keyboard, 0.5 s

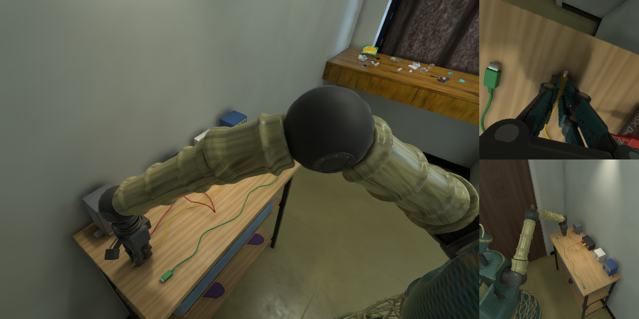R -256 694 369, 0 100 0, -82 0 57, 10. Base. Camera 1511, 3 65 76, 100 -5 0

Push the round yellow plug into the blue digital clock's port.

> d28 r71 w41 e14 x10
